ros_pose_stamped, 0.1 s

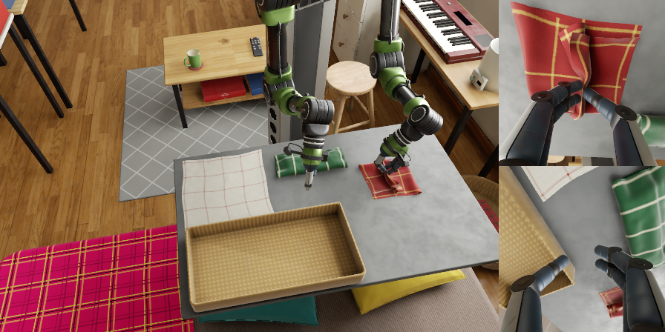R 456 -333 123, 0 0 -100, -76 65 0, 38, tips 0 -29 146, 12 27 147, -12 27 147. L 503 -36 33, -1 0 -100, -35 -94 0, 0, tips 0 10 146, 12 -7 148, -12 -8 147. Base. Camera 1045 -811 1115, -57 27 -78, 48 88 -5
right_pose: {position: {x: 0.4560, y: -0.3332, z: 0.1235}, orientation: {x: 0.418, y: -0.908, z: 0.000, w: 0.000}}
right_gripper: {position: 0.0384}
right_thumb: {thumb_x: 0.0000, thumb_y: -0.0285, thumb_z: 0.1458}
right_index: {index_x: 0.0115, index_y: 0.0268, index_z: 0.1468}
right_middle: {middle_x: -0.0115, middle_y: 0.0272, middle_z: 0.1471}
left_pose: {position: {x: 0.5028, y: -0.0357, z: 0.0334}, orientation: {x: 0.984, y: -0.176, z: -0.003, w: 0.000}}
left_gripper: {position: 0.0002}
left_thumb: {thumb_x: 0.0000, thumb_y: 0.0099, thumb_z: 0.1461}
left_index: {index_x: 0.0115, index_y: -0.0070, index_z: 0.1475}
left_middle: {middle_x: -0.0115, middle_y: -0.0078, middle_z: 0.1473}
base: {forward: 0.0000, left: 0.0000, turn_left: 0.000}

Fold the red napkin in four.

right_pose: {position: {x: 0.4561, y: -0.3334, z: 0.1233}, orientation: {x: 0.418, y: -0.908, z: 0.000, w: 0.000}}
right_gripper: {position: 0.0386}
right_thumb: {thumb_x: 0.0000, thumb_y: -0.0286, thumb_z: 0.1458}
right_index: {index_x: 0.0115, index_y: 0.0269, index_z: 0.1467}
right_middle: {middle_x: -0.0115, middle_y: 0.0273, middle_z: 0.1470}
left_pose: {position: {x: 0.4939, y: -0.0587, z: 0.0302}, orientation: {x: 0.984, y: -0.176, z: -0.003, w: 0.000}}
left_gripper: {position: 0.0000}
left_thumb: {thumb_x: 0.0000, thumb_y: -0.0016, thumb_z: 0.1415}
left_index: {index_x: 0.0115, index_y: 0.0026, index_z: 0.1431}
left_middle: {middle_x: -0.0115, middle_y: 0.0014, middle_z: 0.1436}
base: {forward: 0.0001, left: 0.0000, turn_left: 0.000}
